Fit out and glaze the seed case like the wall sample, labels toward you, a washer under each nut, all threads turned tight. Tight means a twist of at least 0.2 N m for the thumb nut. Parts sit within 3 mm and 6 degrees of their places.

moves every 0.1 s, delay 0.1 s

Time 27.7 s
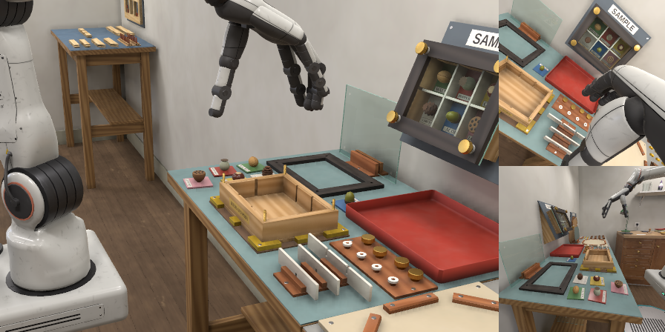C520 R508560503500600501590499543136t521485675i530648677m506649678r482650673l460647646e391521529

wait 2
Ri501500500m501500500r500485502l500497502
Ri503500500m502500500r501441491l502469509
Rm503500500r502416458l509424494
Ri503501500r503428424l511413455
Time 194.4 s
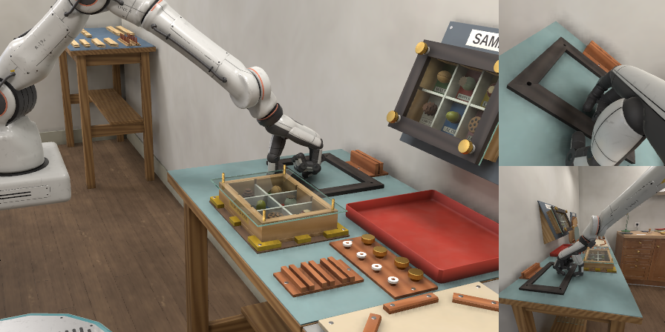C520 R532638618502600501592498538025t523534654i524599655m508561606r486557594l470555585e414523612

Ri500501501
Rt501499501
Rt501503500i500498501
Rt501506500i500496501
hold
Ri500496501
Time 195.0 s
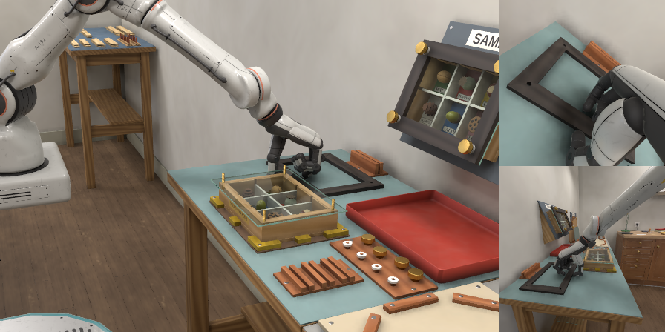C520 R533638618502600501593498538022t524536654i524598656m508561606r486557594l470555585e414523612

Rt500497500i501496500
hold
Ri501496500
Ri500496501
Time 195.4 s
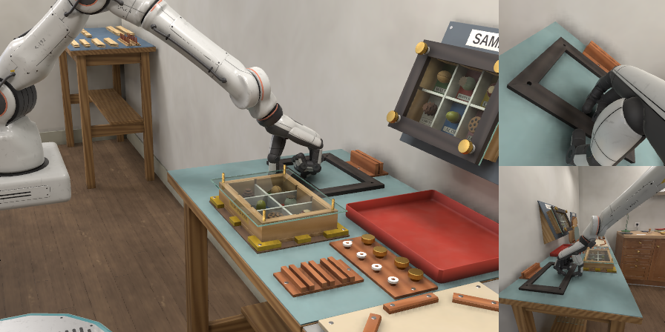C520 R533638618502600501593498538019t524537654i525594656m508561606r486557594l470555585e414523612

hold
Ri500496501
Ri500496501
Rt500503500i500500501
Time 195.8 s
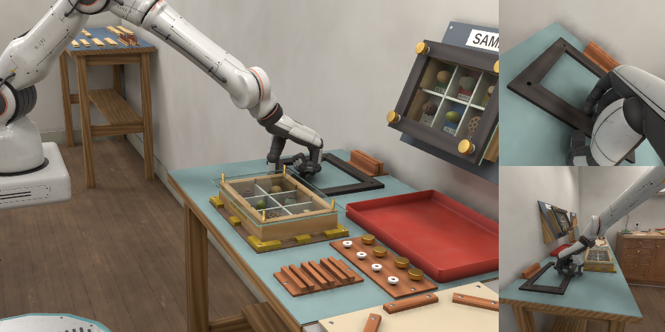C520 R533638618502600501593498538019t524536654i525590656m509561606r486557594l470555585e414523612

Rt501512497i501493497m500501497r500500498l500501498
Rt502520494i503485493m500499495r500500496l501500496
Rt503524491i504479489m500500495r500500496l501501496
Rm500500495r500500496l501501496
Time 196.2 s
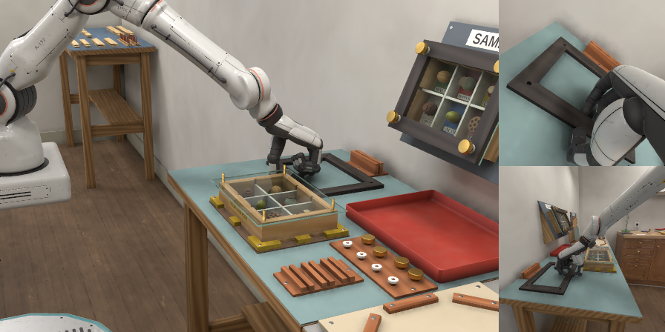C520 R532638618502600501593498538013t524541653i526589655m509561602r486557591l470556582e414523612

Rt502523491i503479490m501500495r500500496l501501496
Rm501500496r500500496
Ri504478489m500500496r500501496l500501497
Rm500500496r500501496l500501497
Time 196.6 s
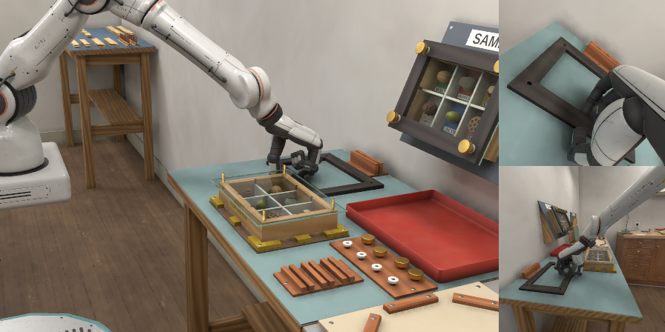C520 R532638618502600501593498538012t524542654i525589656m509561596r486557586l470557577e414523612

R499499500
R498495501m500501496r499501496l500501497
R498490501
R499486500
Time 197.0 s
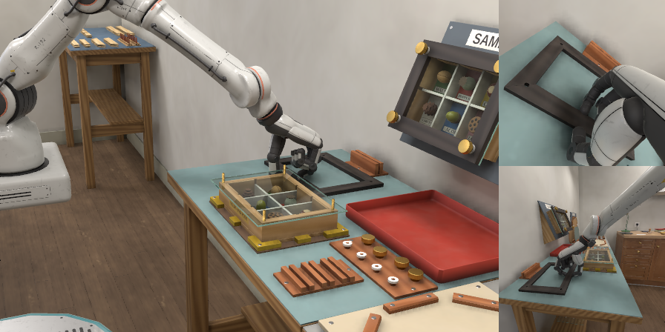C520 R532637618501600501593499538012t524542654i528589656m509562591r486558582l470558574e414523612

R500483500t503522490m500502498r500502498l500501499
R500481500
R499481500
R499485500
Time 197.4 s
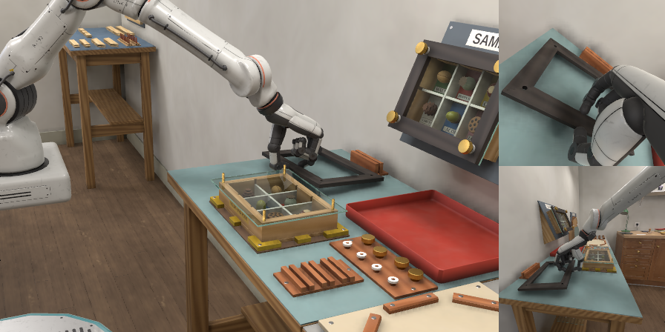C520 R532630618501600500593499538013t523542654i528589657m509564589r486560580l469560572e412521613

R499489500
R500491500
R499494500
R499497500
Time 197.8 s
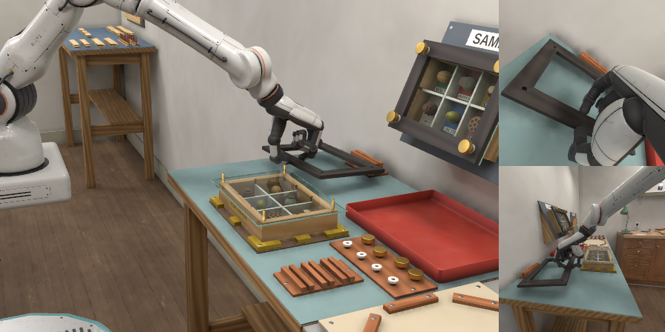C520 R532626618501600500593499538013t523542654i528589657m509564589r486560580l469560572e410519613

hold
Rt505522491r499501499
R499498500
R499495500501500499500
R499490500
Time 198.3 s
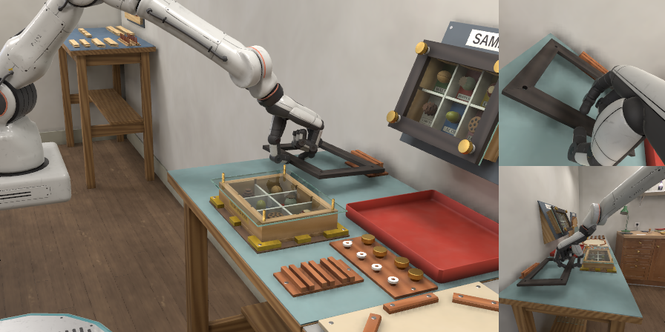C520 R532626618501600501592499538013t524542654i528589657m509564589r485561579l469560572e410519613

R499485500500500499500
R499482500
R499478500
R498476499
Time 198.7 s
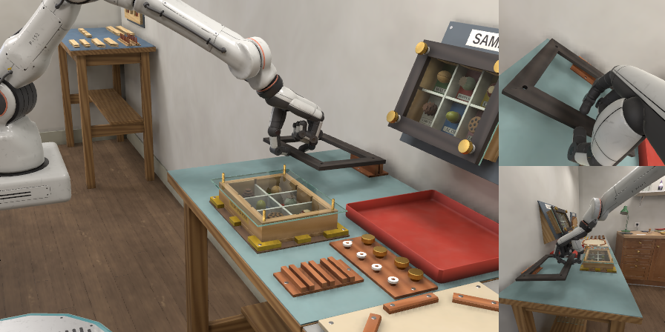C520 R532620618502600501593498538013t524542654i528589657m509564589r485561579l469560572e408517613

R497477496
R496481493t506522490
R494486489
R492491485501501500500
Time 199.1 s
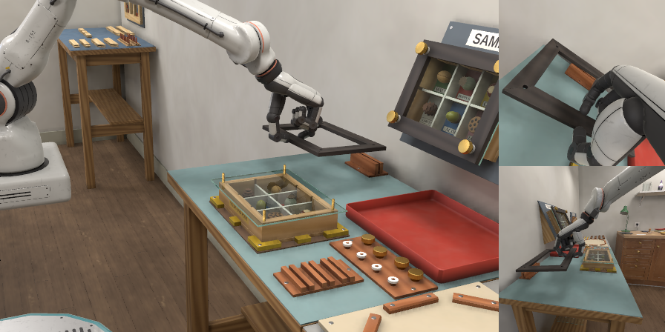C520 R531611616502600501592498538013t524542654i528589656m509564589r485561579l469560572e405515613

R490495480
R488497476501501499500
R485499473
R484499471500501499500
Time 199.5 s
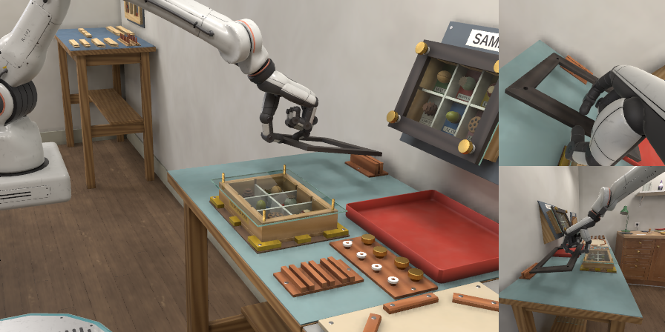C520 R527610606503600502593497537013t527542654i528589657m509564589r485561579l469560572e401513610

R485498470500502499500
R485498469501502499500
R484499470
R484499469500501499500
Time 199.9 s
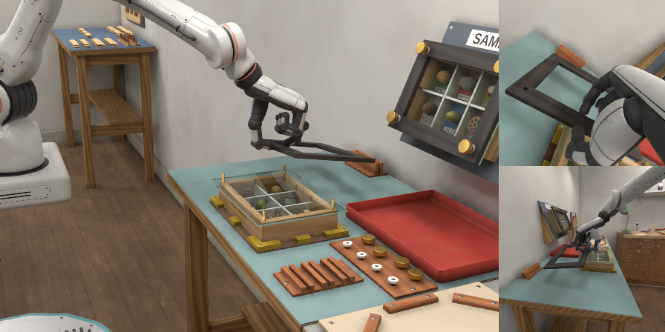C520 R520610593504600502594495534013t527542654i528589657m509564589r485561579l469560572e397511606

R484499470500501499500
R484498470501502499500
R484498470
R484499470i502477486
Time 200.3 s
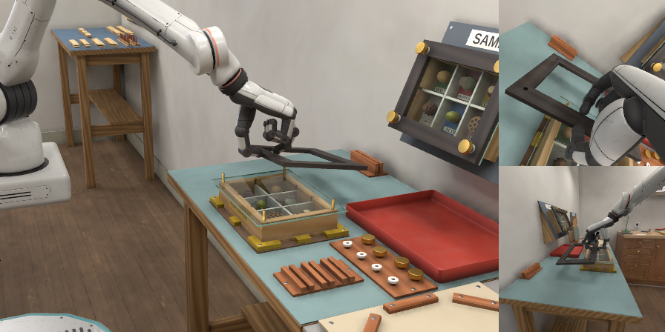C520 R514610579506600503594493532013t527542654i528589657m509564589r485561579l469560572e394510603

R484499470500501500500
R484498470501502499500
R484498470
R485499471500501499500
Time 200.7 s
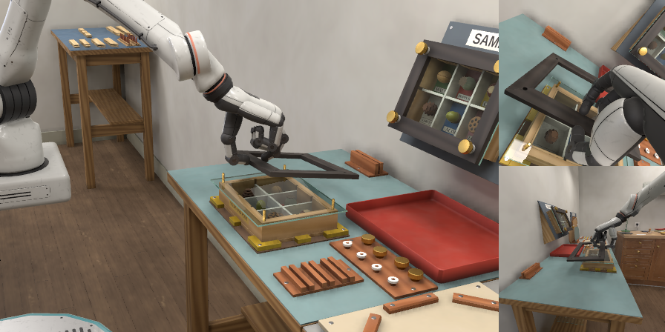C520 R507610566507600504595492531013t527542654i528589657m509564589r485561579l469560572e391510598

R487499474
R488499477500501500500
R489499481501501500500
R491499484
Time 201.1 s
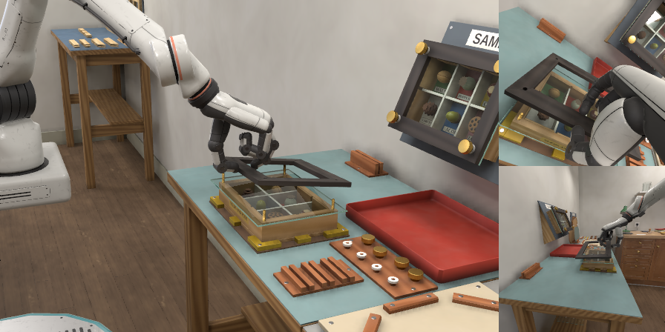C520 R501610555508600504595491529013t527542654i528589657m509564589r485561579l469560572e390511594

R493499488500501499500
R495501492
R497503497
R499505500
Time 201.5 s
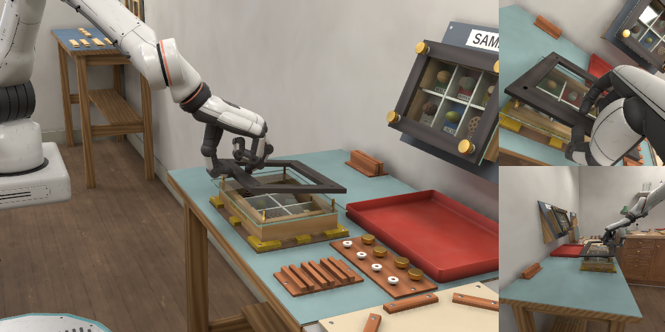C520 R499611550508600505595491528013t527542654i528589657m509564589r485561579l469560572e389511592

R499503501499500500500
hold
hold
R499499501
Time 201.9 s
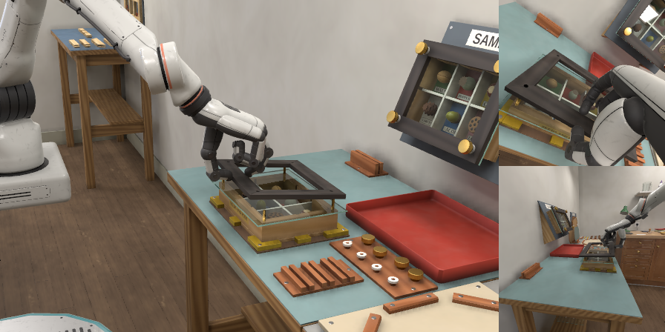C520 R499612550508600504595491528013t528542655i528589657m509564589r485561579l469560572e389511592

Rt501522490
hold
hold
R500499502
hold
R499499501
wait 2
R499495501
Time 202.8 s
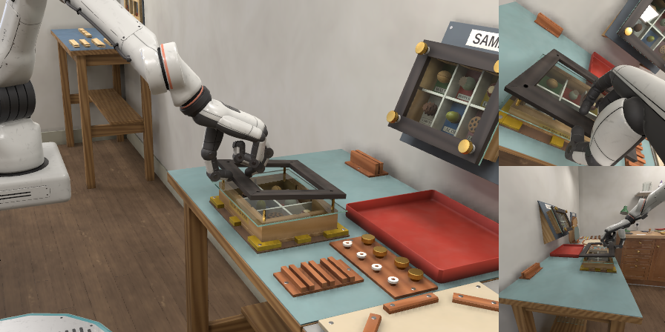C520 R499612550508600504595491528013t527542655i528589657m509564589r485561579l469560572e389511592

R499493501
R499494500500499499500
R500497500501499499500
R500501500502498499500
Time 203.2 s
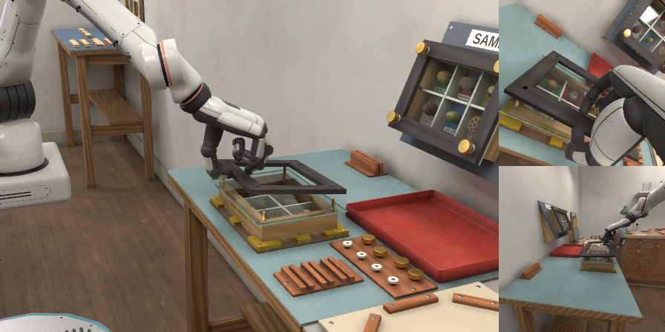C520 R499611550508600504595491529013t527542655i528589657m509564589r485561579l469560572e389511592

R499503499503497498500
R499504499503497498500
R499504499503496498500
R499504499503496497500
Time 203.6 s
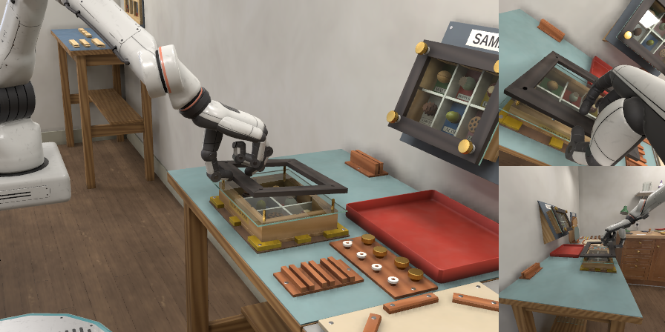C520 R499612549510599508594488532013t527542655i528589657m509564589r485561579l469560572e391513589

R499504499504497497500
R499503500503497498500
R500502500502498499500
hold
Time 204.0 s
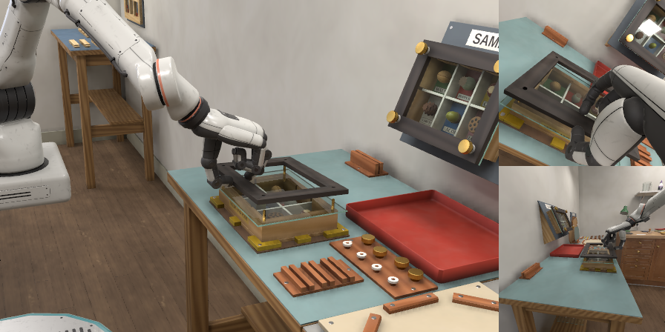C520 R499614549512598513592484537013t527542655i528589657m509564589r485561579l469560572e392515586

R499499500
hold
hold
R499496501
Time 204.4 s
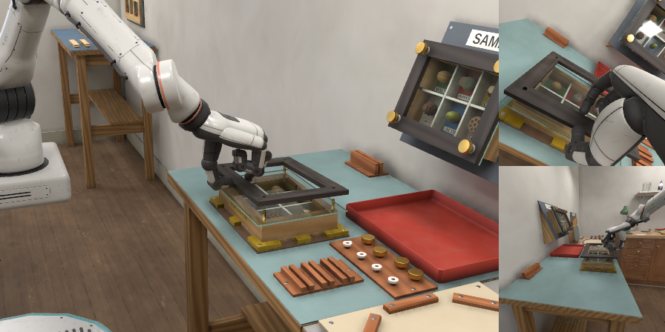C520 R499615549512598514591483537013t527542655i528589657m509564589r485561579l469560572e393516585

R499494501
R499495501501499499500
R499497500502499500500
R499500500503500500500
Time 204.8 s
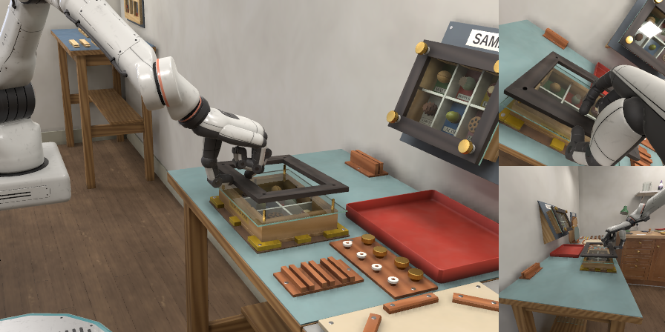C520 R499613549513598514591483538013t527542655i528589657m509564589r485561579l469560572e393516586

R499501500503500500500
R499502501503500500500
R500501501502500500500
R500500500501500500500
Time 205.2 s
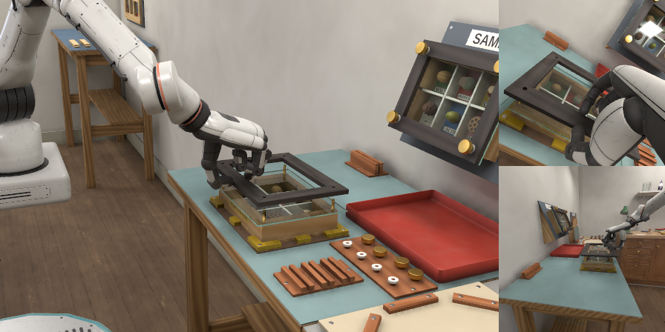C520 R499614549512598519591482537013t527542655i528589657m509564589r485561579l469560572e394517584

hold
hold
hold
R499500501
R499502501
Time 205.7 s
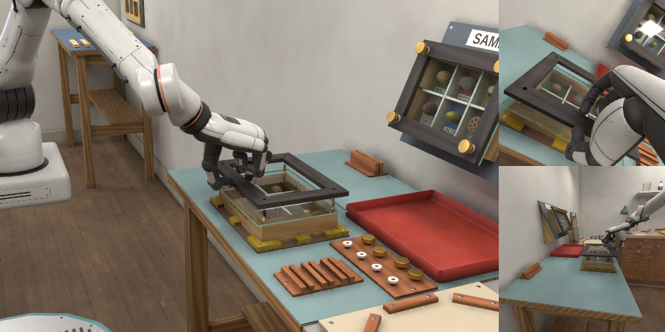C520 R499615549511597519591482537013t527542655i528589657m509564589r485561579l469560572e394518583

R499503501
R499503501
R499503501
R499503501
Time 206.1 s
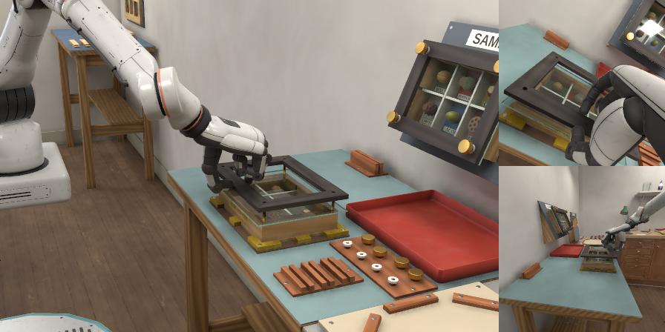C520 R499617549511597520591482537013t527542655i528589657m509564589r485561579l469560572e394518583

R499503500
R499504500
R499505501
R499504501
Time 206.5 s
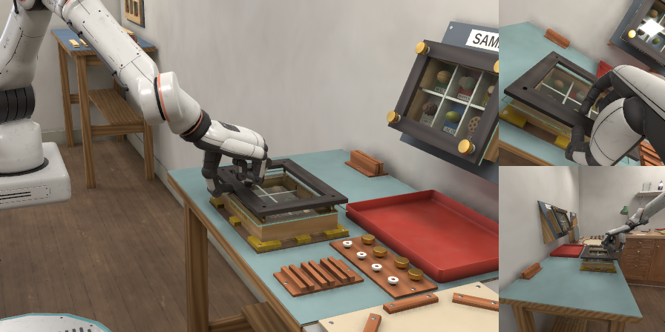C520 R499619549511597519591482537013t527542655i528589657m509564589r485561579l469560572e395519582

R499501501
hold
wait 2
R499502500
R499505500501500499500
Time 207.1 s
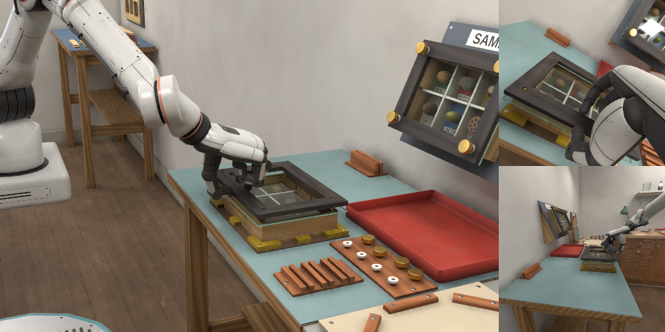C520 R499620549511597519591482537013t527542655i528589657m509564589r485561579l469560572e395519582

R499506500
R499505501
R499502501
hold
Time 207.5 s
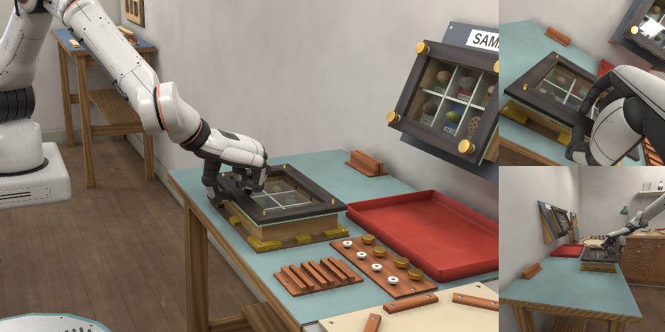C520 R499623549512597520591481537013t527542655i528589657m509564589r485561579l469560572e396520581

hold
Rt500511496i500487493
R499499501t499500500i500499500
Rt500499500i500501500
Rt501498500i501502500
Rt500497500i500503500
Rt500497500i500504500
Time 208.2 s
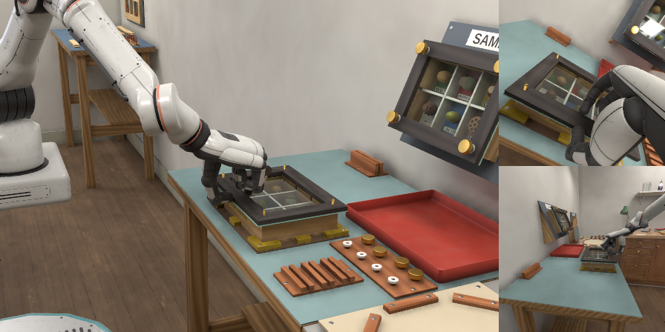C520 R499623549512597520591481537015t527541655i528590657m509564589r485561579l469560572e396520581

Rt498495500i498507500m500498507r500500504l501497504
Rt498496500i497506500m500497510r500498505l500498504
Rt498498500i497504499m500498512r500497510l501497508
Rt498499500m500500509r500499506l501499504
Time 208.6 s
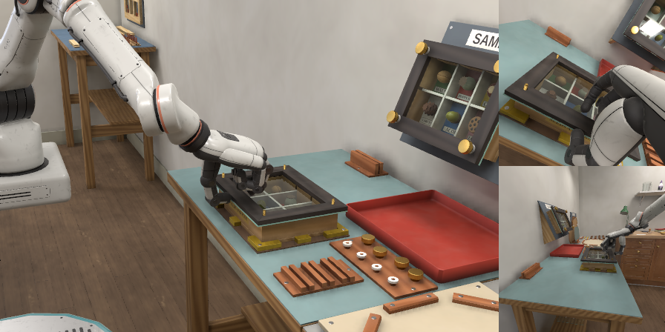C520 R499623549512597520591481537022t526536655i526597657m509562595r485560583l469557575e396520581

Rt499500500m500500506r500500505l501500502
Rt499500500i499500500r500500503l501500502
Rm500500502r500500503
Rr500500503l500500502
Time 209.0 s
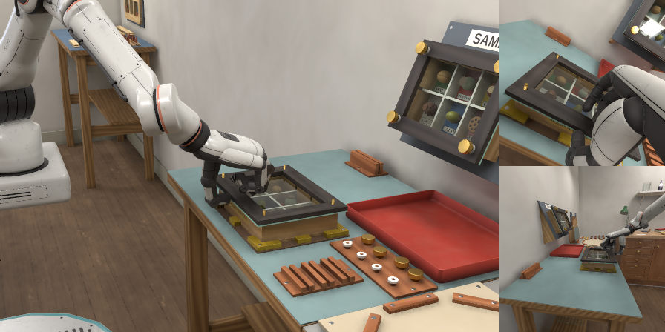C520 R499623549512597520591481537023t524535655i524598656m509561604r486558590l469557580e396520581

Rr500500502l500500503
Rr500499502
R500495500
R500486500l501499501
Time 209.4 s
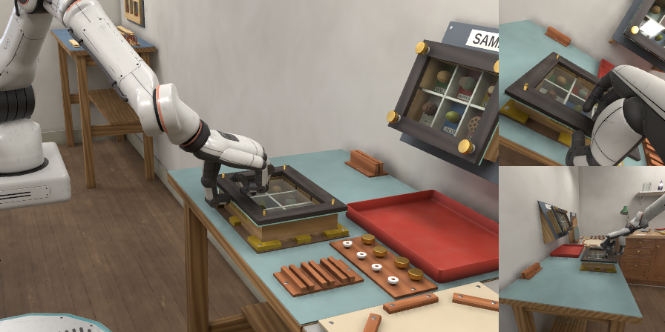C520 R499623549512597520591481537023t524535655i524598656m509562605r486558593l469556584e396520581

R499478504
R499474510499500500500
R500479521498500501500
R500487535497500502500
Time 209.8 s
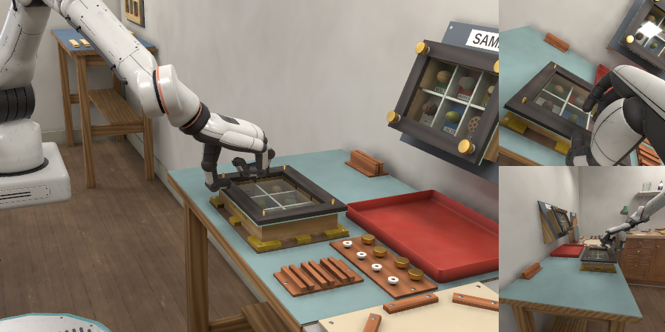C520 R499614552512597519591481537023t524535655i524598656m509562605r486557594l470555585e394517584

R500492546496500502500
R501493551496500502500
R501494552496500503500
R500494552496500503500
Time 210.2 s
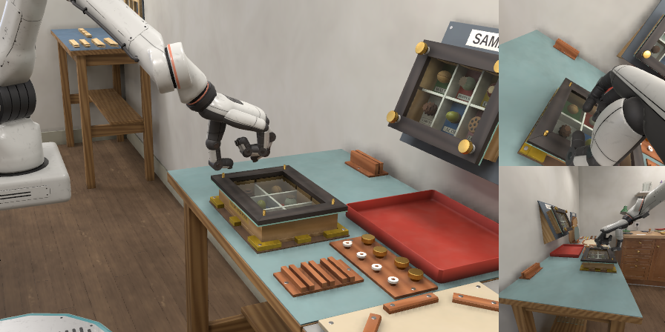C520 R500611572509599514592487537023t524535655i524598656m509562605r486557594l470555585e389510596

R500493552496500502500
R500493552496500502500
R500494552496500502500
R500494551496499502500
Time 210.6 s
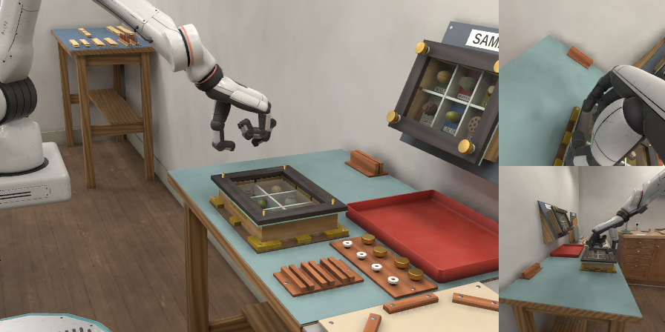C520 R500609594504600507593493537023t524535655i524598656m509562605r486557594l470555585e383505607

R500494549496499502500
R501494545497500501500
R500496535498500501500
R500497525499500501500
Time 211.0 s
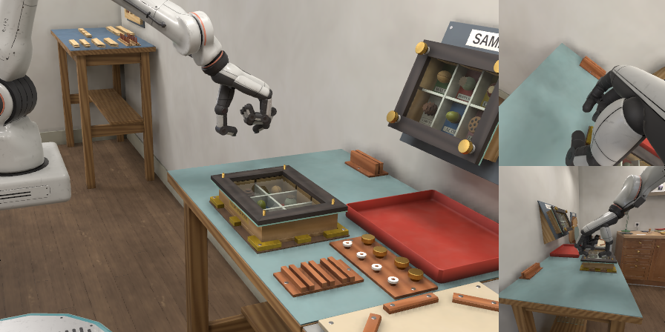C520 R501607615502600501593498538023t524536655i524598656m509562605r486557594l470555585e379502615

R500497514
R499498505500500500500
hold
hold
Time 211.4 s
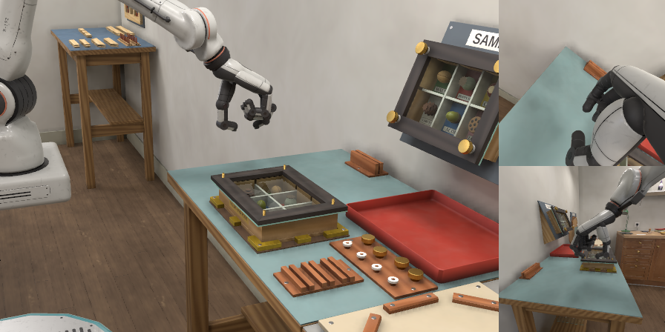C520 R501606620501600500593499537023t524536655i524598656m509562605r486557594l470555585e378502617

hold
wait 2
R500499499
hold
hold
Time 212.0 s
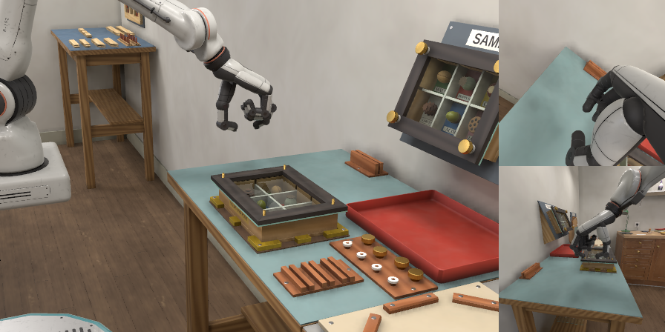C520 R501606620501600500593499538023t524536655i524598656m509562605r486557594l470555585e378502617

hold
B500498500
B500491500
R499500499 B501482500
B501474500
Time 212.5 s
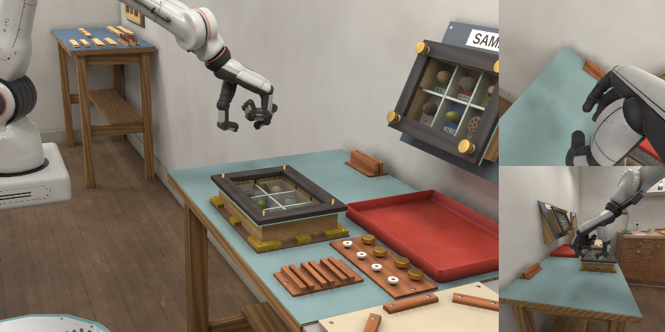C520 R502606618501600500593499538023t524536655i524598656m509562605r486557594l470555585e379502616

B502466500
B502458501
R500499499 B502450501
B503444500
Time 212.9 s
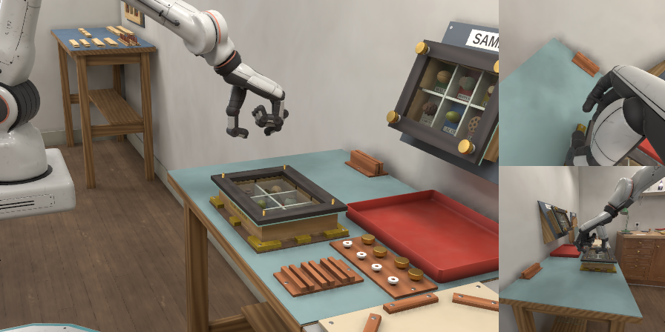C520 R509606603501600500593499538023t524536655i524598656m509562605r486557594l470555585e385502603

B503440500
B503437501
B503434501
B503431500
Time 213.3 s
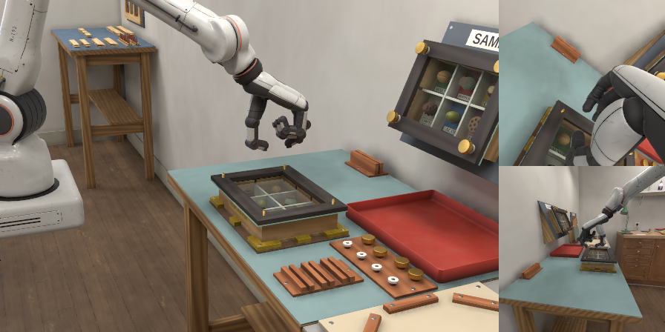C520 R520606579501600500593499538023t524536655i524598656m509562605r486557594l470555585e396502579

B503431500
B503432501
B503434501
B503439500
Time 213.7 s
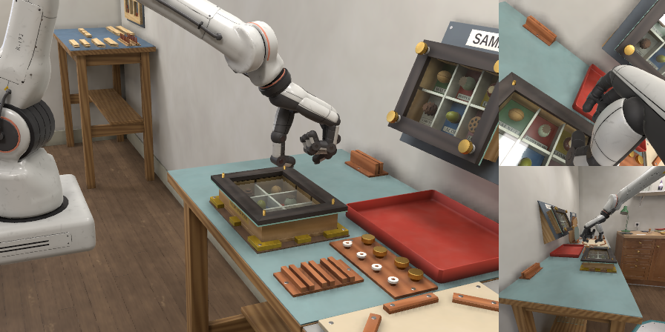C520 R533606551501600500592499538023t524536655i524598656m509562605r486557594l470555585e409502551

B503443500
B502449501
B502453501
B502461500
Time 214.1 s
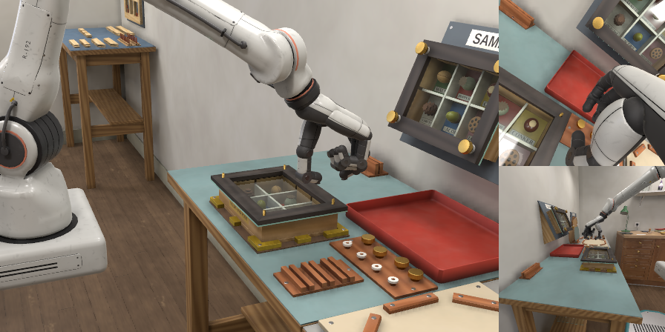C520 R544606529501600500592499538023t524536655i524598656m509562605r486557594l470555585e420502528

B502469500
B501478500
B501486500
hold
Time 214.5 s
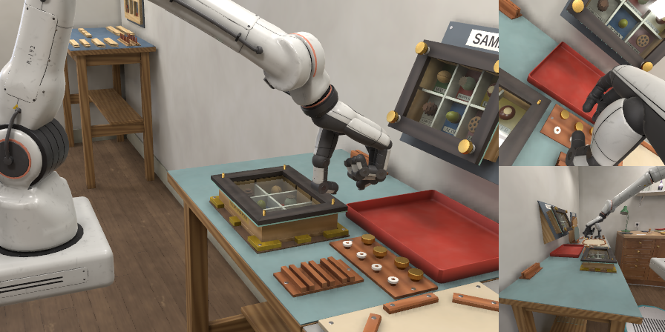C520 R549606518500600500592499538023t524536655i524598656m509562605r486557594l470555585e426502515

hold
hold
hold
Rt500501500
